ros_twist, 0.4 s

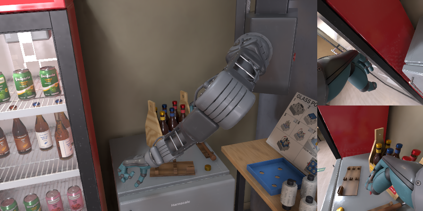R 321 -111 201, -13 55 -82, 99 14 -6, 0, tips 17 36 122, 18 48 121, 7 46 63, -10 43 56. L 396 441 200, 27 15 -95, -96 -1 -27, 33, tips 15 -23 125, 24 -71 125, 6 -71 126, -10 -40 66. Base. Camera -74 1145 843, 40 -83 -39, -91 -41 -6

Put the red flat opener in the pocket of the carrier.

right_twist: {linear: {x: 0.035, y: -0.222, z: 0.035}, angular: {x: -0.05, y: 0.07, z: -0.67}}
right_gripper: {position: 0.000}
right_thumb: {thumb_x: 0.000, thumb_y: 0.000, thumb_z: 0.000}
right_index: {index_x: 0.000, index_y: 0.000, index_z: 0.000}
right_middle: {middle_x: 0.000, middle_y: 0.000, middle_z: 0.000}
right_ring: {ring_x: 0.000, ring_y: 0.000, ring_z: 0.000}
left_twist: {linear: {x: 0.000, y: 0.000, z: 0.000}, angular: {x: 0.00, y: 0.00, z: 0.00}}
left_gripper: {position: 0.033}
left_thumb: {thumb_x: 0.000, thumb_y: 0.000, thumb_z: 0.000}
left_index: {index_x: 0.000, index_y: 0.000, index_z: 0.000}
left_middle: {middle_x: 0.000, middle_y: 0.000, middle_z: 0.000}
left_ring: {ring_x: 0.000, ring_y: 0.000, ring_z: 0.000}
cmd_vel: {linear: {x: 0.000, y: 0.000}, angular: {z: 0.000}}
